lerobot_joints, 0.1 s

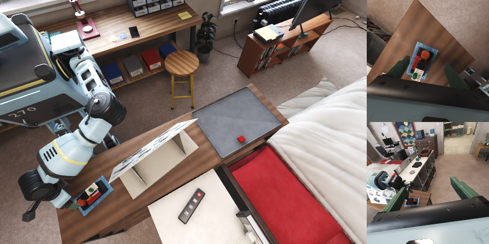R joints 56 79 20 141 -91 72 33, 387 -299 489, 86 39 -34, 42 -91 2, 110. L joints 119 12 -106 88 -84 69 12, 504 -15 138, 6 -12 -99, -89 -46 0, 88. Torso joints 444. Base. Camera 779 361 896, -42 24 -87, 48 88 1
{"right_j1.pos": 56.4, "right_j2.pos": 78.7, "right_j3.pos": 20.1, "right_j4.pos": 140.9, "right_j5.pos": -90.6, "right_j6.pos": 72.2, "right_j7.pos": 32.9, "right_grip.pos": 100, "left_j1.pos": 119.3, "left_j2.pos": 11.6, "left_j3.pos": -105.5, "left_j4.pos": 87.9, "left_j5.pos": -84.1, "left_j6.pos": 68.6, "left_j7.pos": 12.4, "left_grip.pos": 80, "t1.pos": 444.1, "forward.pos": 0.0, "left.pos": 0.0, "turn_left.pos": 0.0}

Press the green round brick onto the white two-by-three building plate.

{"right_j1.pos": 56.6, "right_j2.pos": 78.8, "right_j3.pos": 20.0, "right_j4.pos": 140.9, "right_j5.pos": -90.5, "right_j6.pos": 72.2, "right_j7.pos": 32.9, "right_grip.pos": 100, "left_j1.pos": 121.9, "left_j2.pos": 13.7, "left_j3.pos": -105.4, "left_j4.pos": 94.6, "left_j5.pos": -87.7, "left_j6.pos": 64.0, "left_j7.pos": 25.2, "left_grip.pos": 80, "t1.pos": 443.7, "forward.pos": 0.0, "left.pos": 0.0, "turn_left.pos": 0.0}
